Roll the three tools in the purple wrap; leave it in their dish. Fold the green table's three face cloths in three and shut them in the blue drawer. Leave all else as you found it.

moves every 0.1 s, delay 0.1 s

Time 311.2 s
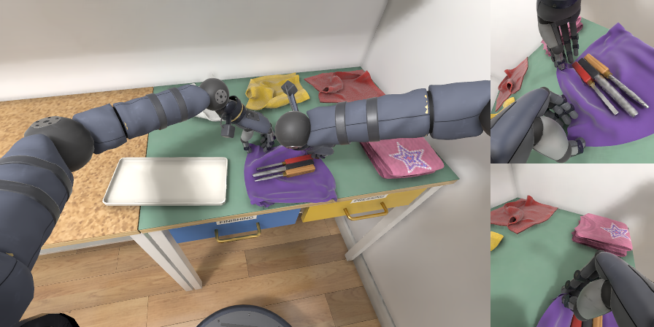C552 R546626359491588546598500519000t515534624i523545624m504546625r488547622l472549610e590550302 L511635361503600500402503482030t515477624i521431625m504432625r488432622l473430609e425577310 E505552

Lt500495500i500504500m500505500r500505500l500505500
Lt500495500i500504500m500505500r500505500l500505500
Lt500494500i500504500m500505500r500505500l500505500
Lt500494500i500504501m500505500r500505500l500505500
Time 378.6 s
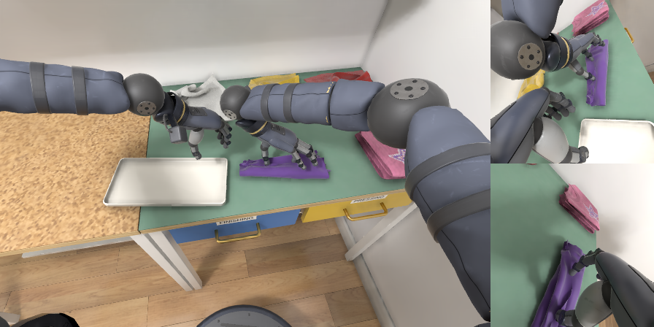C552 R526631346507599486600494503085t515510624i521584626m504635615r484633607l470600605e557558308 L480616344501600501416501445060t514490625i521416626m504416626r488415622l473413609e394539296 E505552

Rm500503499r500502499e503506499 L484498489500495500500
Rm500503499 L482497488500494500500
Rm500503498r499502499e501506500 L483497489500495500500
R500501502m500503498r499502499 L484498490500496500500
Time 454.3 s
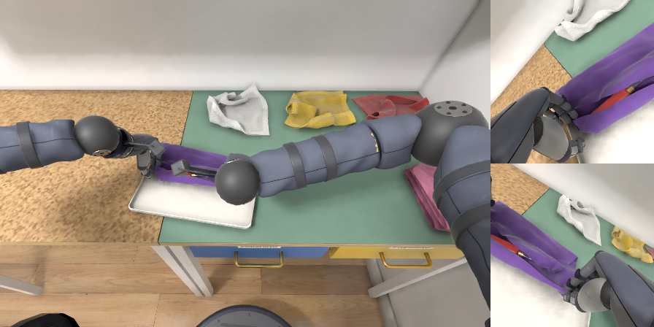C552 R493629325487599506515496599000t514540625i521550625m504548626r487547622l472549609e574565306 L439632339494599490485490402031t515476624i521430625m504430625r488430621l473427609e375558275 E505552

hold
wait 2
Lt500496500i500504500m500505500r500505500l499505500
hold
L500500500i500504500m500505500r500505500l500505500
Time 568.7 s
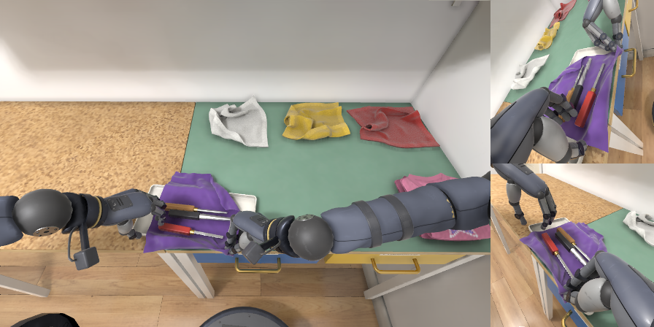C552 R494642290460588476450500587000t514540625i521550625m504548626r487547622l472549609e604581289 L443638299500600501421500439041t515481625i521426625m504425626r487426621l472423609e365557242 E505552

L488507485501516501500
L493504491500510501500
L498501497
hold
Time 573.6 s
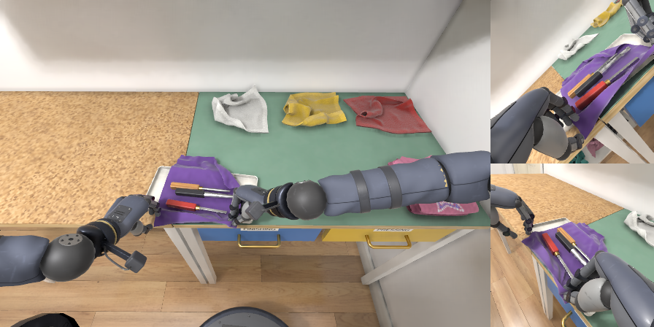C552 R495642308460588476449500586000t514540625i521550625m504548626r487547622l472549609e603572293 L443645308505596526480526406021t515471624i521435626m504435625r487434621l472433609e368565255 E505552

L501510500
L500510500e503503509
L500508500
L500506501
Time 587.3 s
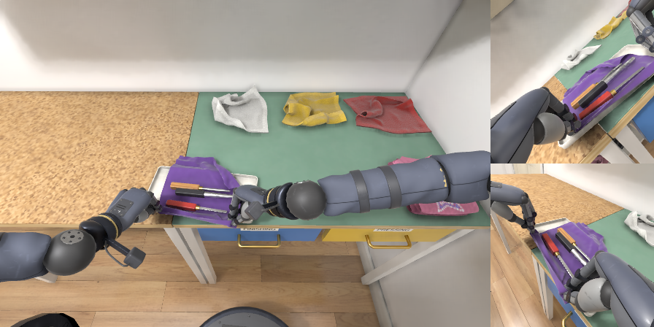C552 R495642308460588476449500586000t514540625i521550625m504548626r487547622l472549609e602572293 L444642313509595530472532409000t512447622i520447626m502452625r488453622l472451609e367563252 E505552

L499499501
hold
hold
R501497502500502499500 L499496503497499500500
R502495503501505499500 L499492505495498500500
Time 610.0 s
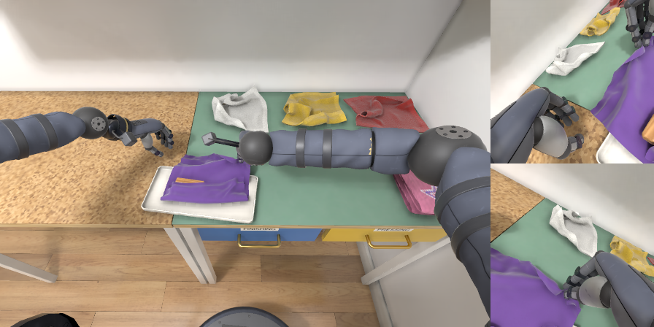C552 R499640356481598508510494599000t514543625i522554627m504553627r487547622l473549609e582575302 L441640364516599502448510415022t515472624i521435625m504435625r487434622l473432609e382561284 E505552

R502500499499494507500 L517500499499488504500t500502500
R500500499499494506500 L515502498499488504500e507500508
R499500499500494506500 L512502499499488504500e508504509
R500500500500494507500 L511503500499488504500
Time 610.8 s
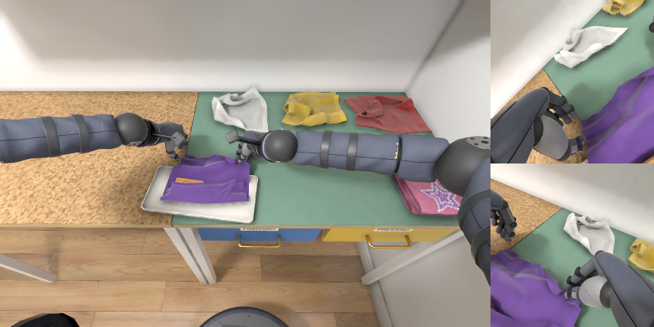C552 R498640355461592501493496600000t514543625i522554627m504553627r487547622l473549609e591576298 L452643364503600502479503402028t515475624i521432625m504432625r487431622l473430609e388563291 E505552

R500500500500499501500 L507510499
L505511499
L503510499
L501508500
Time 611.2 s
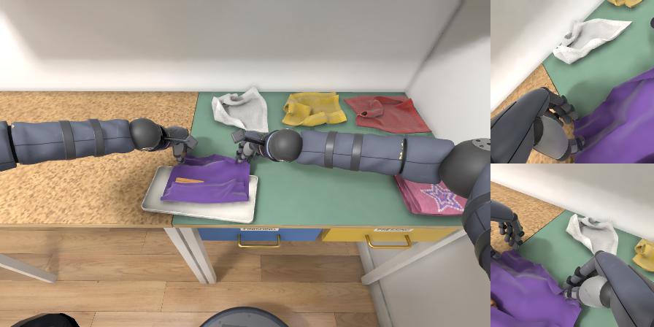C553 R498640355459591500491496600000t514543625i522554627m504553627r487547622l473549609e591576298 L454647363502600502483502402028t515475624i521432625m504432625r487431622l473430609e390566293 E505552

L500507500
L500505500
L500503500
L500502500
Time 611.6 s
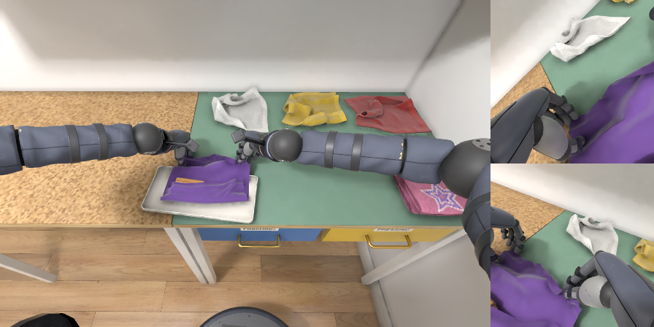C552 R498640355459591500491496600000t514543625i522554627m504553627r487547622l473549609e591576298 L454649363502600502482502402028t515475624i521432625m504432625r487431622l473430609e391567293 E505552

hold
hold
L500500499499500501500
L501500498499500503500
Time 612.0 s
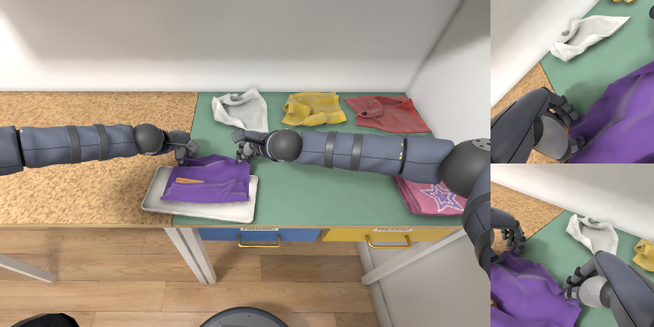C552 R498640355459591500492496600000t514543625i522554627m504553627r487547622l473549609e591576298 L454650363501600501483501402028t515475624i521432625m504432625r487431622l473430609e391567294 E505552

L501500498499500503500
L501499498499500503500
L500500499
L501502499
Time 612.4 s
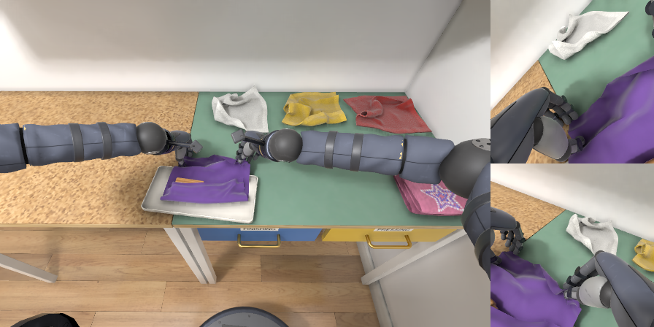C552 R498640355459591500492496600000t514543625i522554627m504553627r487547622l473549609e591576298 L455650362497600500482500402028t515475624i521432625m504432625r487431622l473430609e392567295 E505552

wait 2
L500501500
hold
Lt501495500i500503500m500504500r500505500l500504500
Li500504500m500505500r500506500
Lt500494500i500504500m500505500r500506500l500505500
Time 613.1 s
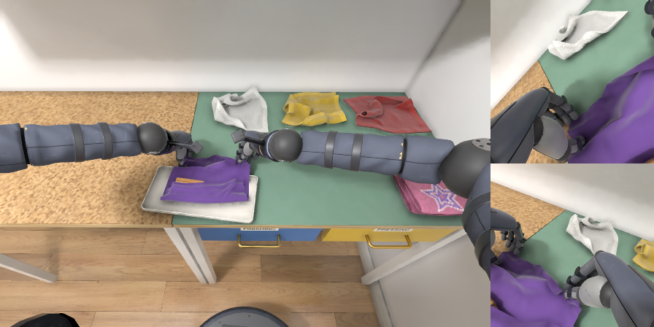C552 R498640355459591500492496600000t514543625i522554627m504553627r487547622l473549609e591576298 L455650363497600500482500402026t515474624i521432625m504433625r487432622l473431609e392567295 E505552

Lt500495500i500504500m500505500r500506500l500504500
Lt500495500i500504500m500505500r500506500l500504500
Lt500494500i500504500m500505500r500506500l500504500
Lt500494500i500505500m500505500r500506500l500504500
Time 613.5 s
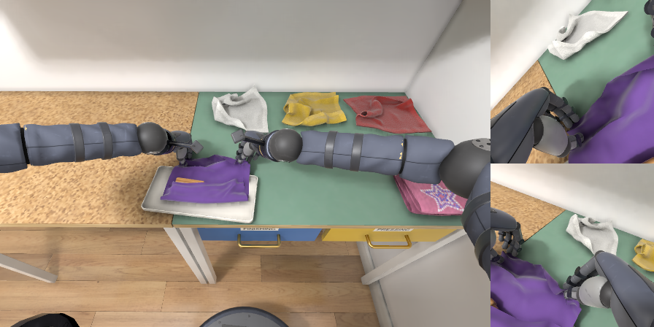C552 R498640355459591500492496600000t514543625i522554627m504553627r487547622l473549609e591576298 L455650362497600500482500402014t515469625i521438625m504441625r487442622l472437609e392567295 E505552

Lt500493499i500505500m500505500r500506500l500504500
Lt500492499i500505500m500505500r500506499l500504500
Lt500493499i500505500m500505500r500506499l500504500
Li500505500m500505500r500505500l500504500
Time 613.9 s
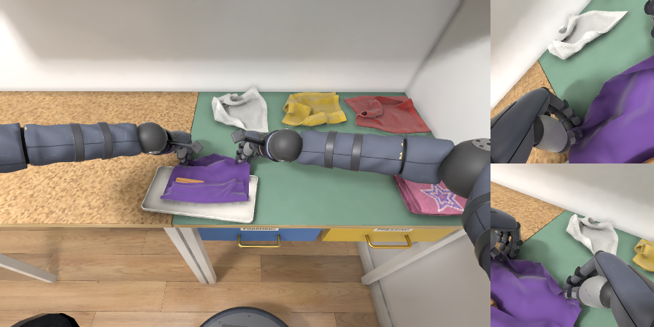C552 R498640355459591500492496600000t514543625i522554627m504553627r487547622l473549609e591576298 L455650362497600500482500402001t515462625i521444626m504447625r487449622l472442609e392567295 E505552

Lt500495500i500506500m500505500l500504500
Lt500494500i500506499m500505500l500505500
Li500507498m500504499l500505500
Lt501489497m500504498
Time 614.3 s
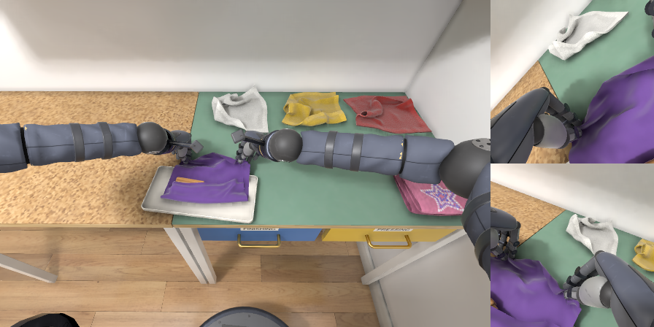C552 R498640355459591500492496600000t514543625i522554627m504553627r487547622l473549609e591576298 L455649363497600500482500402000t515461626i521447626m504450627r487453622l472447609e392567295 E505552

Lt502481493i498511496m501507496l501502500
Lt503475489i498514494m501508495
hold
L500502498t503476490
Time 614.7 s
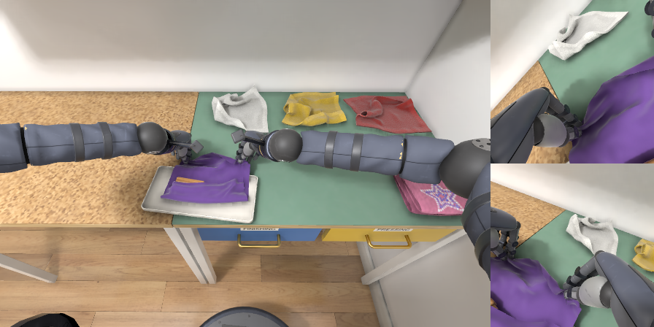C552 R498640355459591500492496600000t514543625i522554627m504553627r487547622l473549609e591576298 L455650363497600500482500402000t515459625i522449626m504450626r487453622l473451609e392567295 E505552

Li497513495
L499502499
L499502499
L499502498m501508496
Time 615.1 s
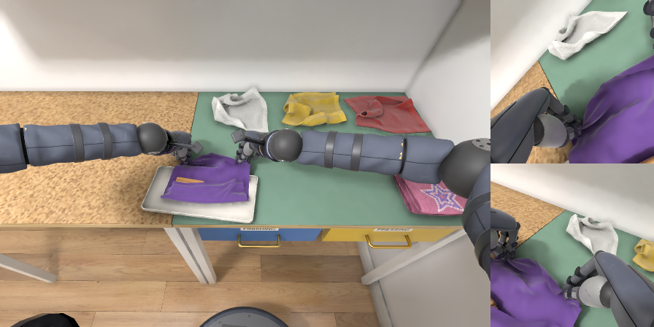C552 R498640355459591500492496600000t514543625i522554627m504553627r487547622l473549609e591576298 L455650362497600500482500402000t514459625i520448626m504450626r487453622l473451609e392567295 E505552

hold
hold
L499502499
hold
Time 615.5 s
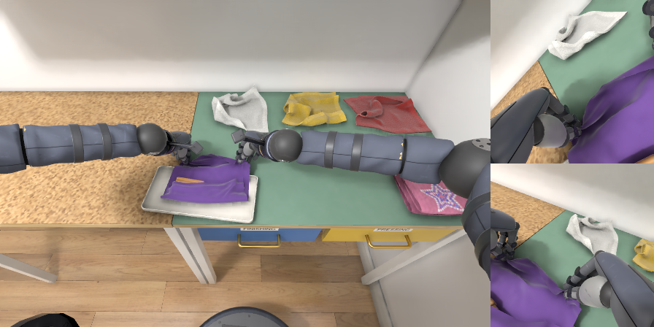C552 R498640355459591500492496600000t514543625i522554627m504553627r487547622l473549609e591576298 L455650362497600500482500402000t514459625i520448626m503450626r487453622l473451609e392567294 E505552

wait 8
R500500499 L499498499500499499500
R500499499 L498493498500499497500e495495496
R500498498 L497490497501499496500e493492495
R500497497 L498489496501499496500e493495494
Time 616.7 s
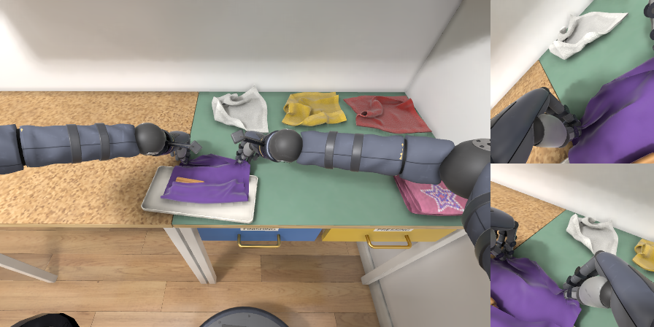C553 R498640355459591500491497600000t514543625i522554627m504553627r487547622l473549609e592576298 L454649361499600500483500401000t514459625i520448626m503450626r487453622l473451609e391567293 E505552

R501497497 L498489496500499497500
R501496497 L498488496500499497500
R500496496 L498488494500499497500
R500495496 L497487494500499498500
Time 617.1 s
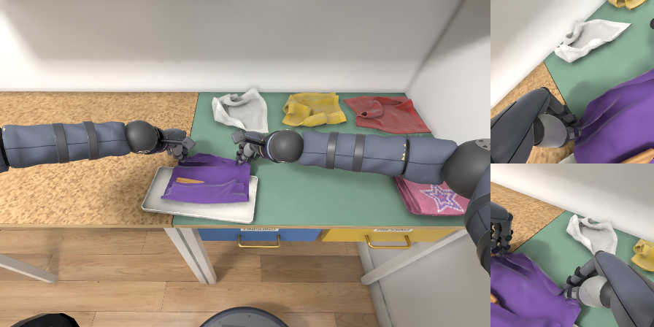C552 R499639353459591500492497600000t514543625i522554627m504553627r487547622l473549609e593576298 L454643359505600501485502401000t515459625i520448626m503450626r487453622l473451609e386564289 E505552

R500495495 L498487493500499498500
R500495494 L498488492500499498500
R500494493 L498489491500500498500
R500495493 L498490491500500498500
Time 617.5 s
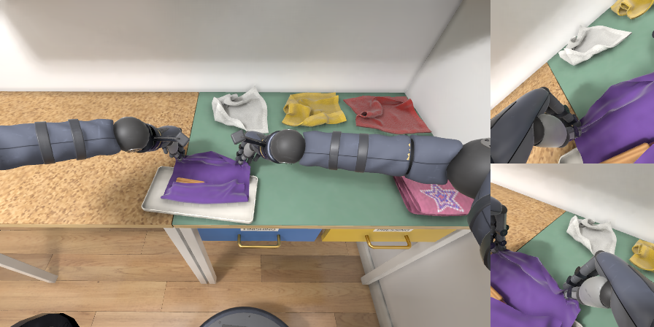C552 R498636351459591500492496600000t514543625i522554627m504553627r487547622l473549609e594575297 L453638356508600501486502401000t515459625i520448626m503450626r487453622l473451609e383562286 E505552

R500495493 L498490490500499499500
R501495493 L498490490
R501495492 L498490489500499499500
R500495492 L498492489
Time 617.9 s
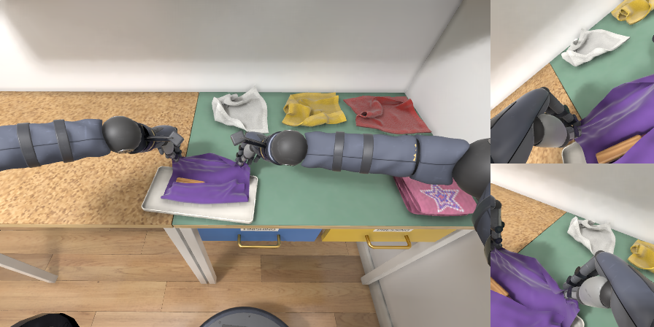C552 R499634348459591500492496600000t514543625i522554627m504553627r487547622l473549609e596574297 L452634352510600502487503401000t515459625i520448626m503450626r487453622l473451609e380561282 E505552

R499496491 L498493490
R500497492 L498494490
R500497492 L499495490
R500497492 L498496491
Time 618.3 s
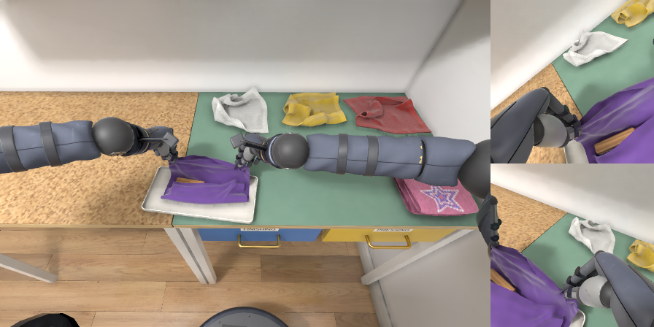C552 R499632345459591500492496600000t514543625i522554627m504553627r487547622l473549609e597574296 L451631347510599502488503401000t515459625i520448626m503450626r487453622l473451609e378560279 E505552

R500498491 L498496491
R500498491 L499497491
R499499492 L499498492
R499499492 L498499492
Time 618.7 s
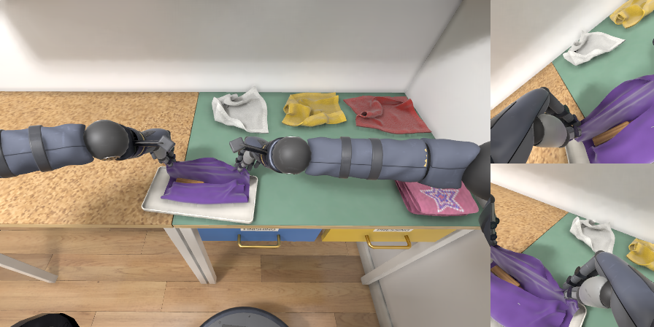C552 R498631341459591500492496600000t514543625i522554627m504553627r487547622l473549609e598574296 L451629343510599502488503401000t515459625i520448626m503450626r487453622l473451609e376560276 E505552

L499499495
hold
hold
hold
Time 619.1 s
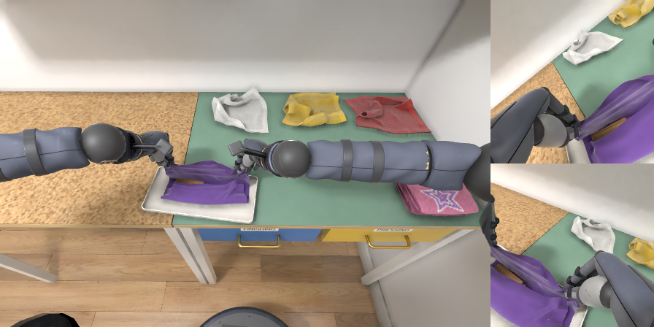C552 R498631339459591500492496600000t514543625i522554627m504553627r487547622l473549609e598575295 L450629342510599502488503401000t515459625i520448626m503450626r487453622l473451609e376560275 E505552

hold
R501498498 L499498499
R501497496 L498497498
R501496496 L498496497
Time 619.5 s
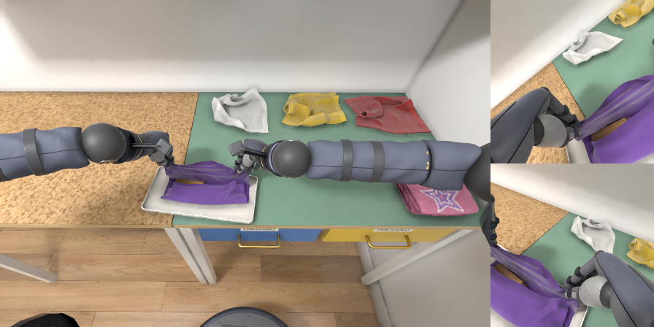C553 R498631339459591500491496600000t514544625i522554627m504553627r487547622l473549609e598574295 L450628341510599502488503401000t515459625i520448626m503450626r487453622l473451609e375560275 E505552

R502496497 L498496497
R502497497 L498496498
R502497497 L498497499e499495499
hold
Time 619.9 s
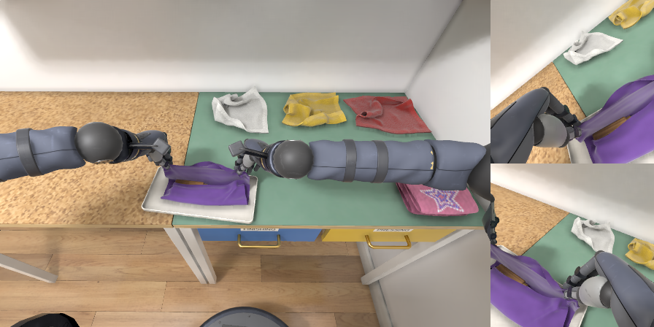C552 R498629337459591500491496600000t514544625i522554627m504553627r487547622l473549609e599574295 L450627340510599502488503401000t515459625i520448626m503450626r487453622l473451609e375558274 E505552

L499499500
hold
hold
hold
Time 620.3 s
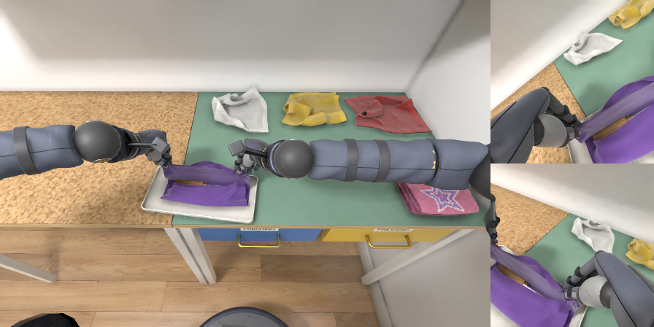C552 R498629337459591500491496600000t514544625i522554627m504553627r487547622l473549609e599573295 L450626340510599502488503401000t515459625i520448626m503450626r487453622l473451609e375558274 E505552

hold
hold
hold
hold
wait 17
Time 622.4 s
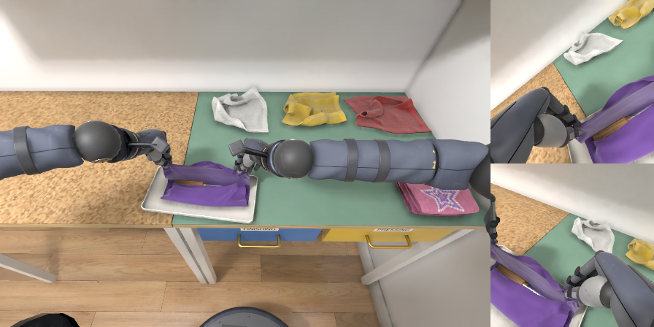C552 R498629337459591500491496600000t514544625i522554627m504553627r487547622l473549609e599573295 L450626340510599502488503401000t515459625i520448626m503450626r487453622l473451609e375558274 E505552

hold
hold
hold
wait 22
R503502504 L500502506
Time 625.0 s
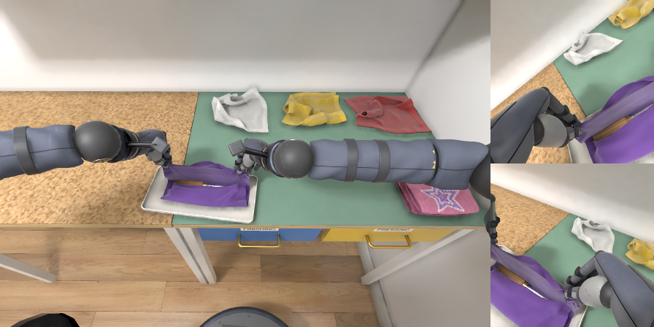C552 R498629337459591500491496600000t514544625i522554627m504553627r487547622l473549609e599573295 L450626340510599502488503401000t515459625i520448626m503450626r487453622l473451609e375558274 E505552

R503503508 L501504512
R502504510 L501506514
R502504510 L501507514
R502504509 L502507514
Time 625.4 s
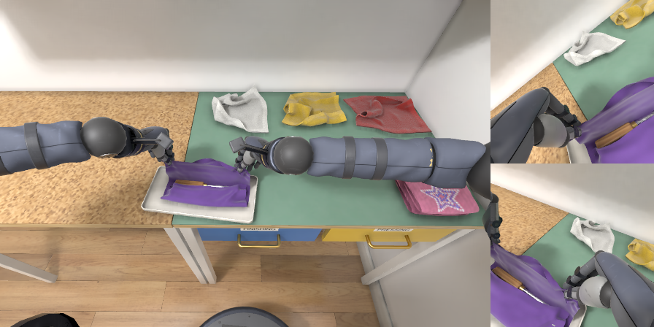C553 R499630341459591500491497600000t514544625i522554627m504553627r487547622l473549609e598574295 L450628346510599501488503401000t515459625i520448626m503450626r487453622l473451609e377558278 E505552

R502504508 L502508513
R501505509 L502509513
R501505510 L502511513500500501500
R501506510 L502512513500501502500
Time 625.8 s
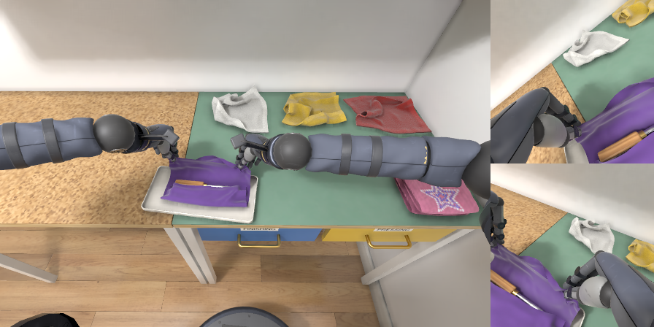C552 R499632345459591500491496600000t514544625i522554627m504553627r487547622l473549609e597574296 L451632351510600501488503401000t515459625i520448626m503450626r487453622l473451609e380560282 E505552

R501507509 L502513513
R501506508 L502514511500501501500
R501505508 L502514509500501502500
R501505507 L502513508
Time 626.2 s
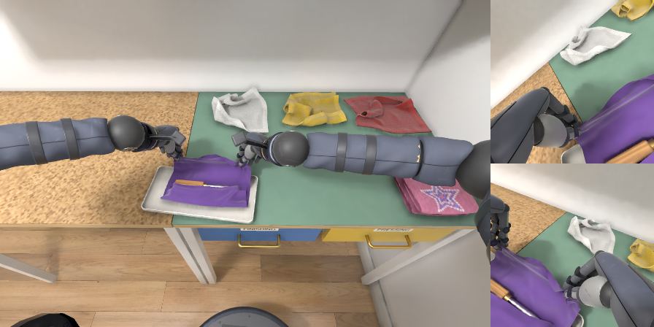C552 R499635349459591500491497600000t514544625i522554627m504553627r487547622l473549609e596575296 L452638356507600501486502401000t515459625i520448626m503450626r487453622l473451609e384563287 E505552

R501505505 L502512507500500501500
R500504504 L501512505500501502500e507503507
R500503504 L501512504e506502506
R501503503 L501512504501501502500e505503505
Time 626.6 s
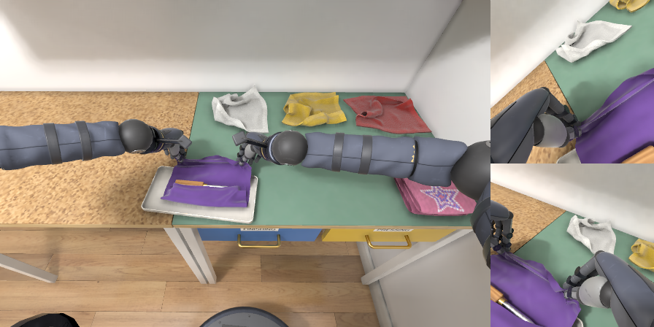C552 R499637350459591500491497600000t514544625i522554627m504553627r487547622l473549609e595576297 L453644359505600501485501401000t515459625i520448626m503450626r487453622l473451609e386564289 E505552

R501503502 L500511502
R501502502 L500506501500500501500
hold
hold
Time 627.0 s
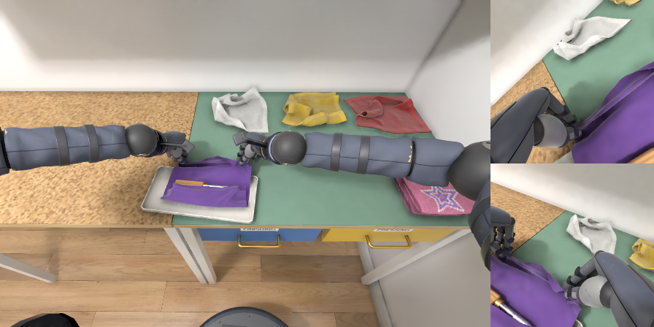C552 R499638352459591500491497600000t514544625i522554627m504553627r487547622l473549609e594576297 L453647360504600501484502401000t515459625i520448626m503450626r487453622l473451609e388566291 E505552

hold
Lt502480492i500512495m501506497r500498500l499499500
Lt501492496i501502499m501498499r500493500l499494501
Lt500506499i501496499m500490499r499486500l499488501
Lt500511499i500487500m500486499r500488500l501488500
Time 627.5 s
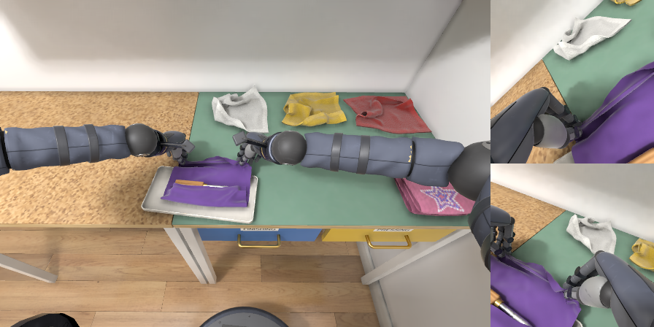C552 R499638352459591500492497600000t514544625i522554627m504553627r487547622l473549609e594576297 L453647360504600501485502401000t515461624i521447626m504447625r487446622l472445610e388566291 E505552

L500501500t500512500i500485500m500487500r501492499l500489500
Lt500508500i500490499m500494500r501494500l501494499
Lt500502500i500498499l500496500
hold
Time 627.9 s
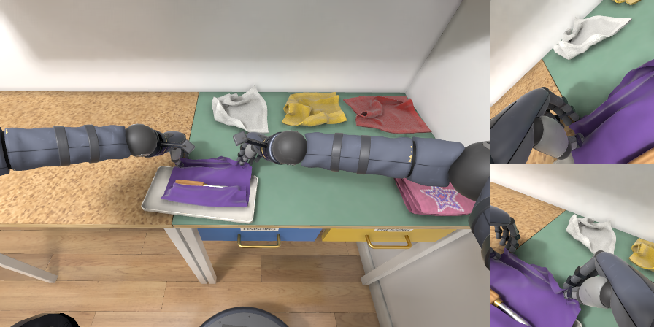C552 R500638352459591500492497600000t514544625i522554627m504553627r487547622l473549609e594576297 L453647360503600501485502401021t515471624i521435625m504435625r488436622l472434609e388566291 E505552

Ll500499500
hold
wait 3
Lt500497499r500504500l500504500
Lt500492498i500503499m500501499
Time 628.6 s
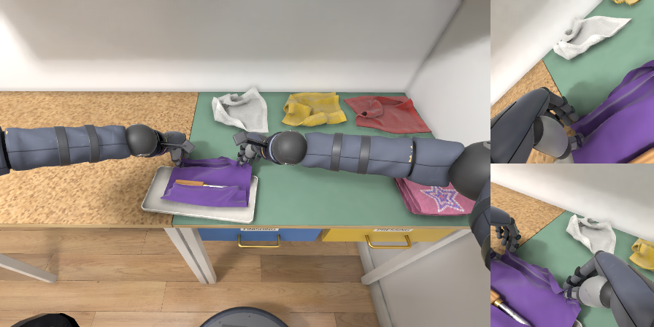C552 R499638352459591500492496600000t514544625i522554627m504553627r487547622l473549609e594576297 L453647360503600501485502401019t515470624i521435625m504435625r488436622l472434609e388566291 E505552

Lt501488497i500505499m500503499
Lt501489497i500505499
L499497500500502500500t501494498
L498488499500509500500t500502500i500499500m500499500r500498500l500498500
